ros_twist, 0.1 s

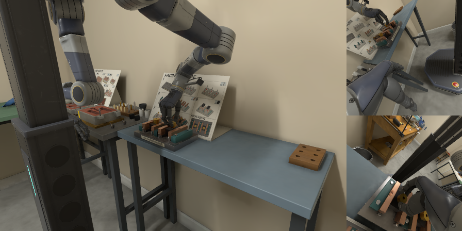R 355 -33 906, 0 0 -100, -100 -7 0, 20, tips 14 29 124, 24 64 125, 6 64 124, -10 40 62, -21 39 56. L 53 322 837, 0 0 -100, -70 71 0, 96, tips 15 12 123, 21 -106 124, 4 -106 125, -13 -107 122, -28 -104 102. Base. Camera -251 -640 1203, 68 67 -30, 69 -72 -4

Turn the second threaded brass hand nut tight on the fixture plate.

right_twist: {linear: {x: -0.004, y: 0.000, z: -0.002}, angular: {x: -0.02, y: -0.01, z: -1.98}}
right_gripper: {position: 0.005}
right_thumb: {thumb_x: 0.000, thumb_y: 0.000, thumb_z: 0.000}
right_index: {index_x: 0.000, index_y: 0.000, index_z: 0.000}
right_middle: {middle_x: 0.000, middle_y: 0.000, middle_z: 0.000}
right_ring: {ring_x: 0.000, ring_y: 0.000, ring_z: -0.014}
right_little: {little_x: 0.000, little_y: 0.000, little_z: 0.000}
left_twist: {linear: {x: 0.000, y: 0.000, z: 0.000}, angular: {x: 0.00, y: 0.00, z: 0.00}}
left_gripper: {position: 0.096}
left_thumb: {thumb_x: 0.000, thumb_y: 0.000, thumb_z: 0.000}
left_index: {index_x: 0.000, index_y: 0.000, index_z: 0.000}
left_middle: {middle_x: 0.000, middle_y: 0.000, middle_z: 0.000}
left_ring: {ring_x: 0.000, ring_y: 0.000, ring_z: 0.000}
left_little: {little_x: 0.000, little_y: 0.000, little_z: 0.000}
cmd_vel: {linear: {x: 0.000, y: 0.000}, angular: {z: 0.00}}
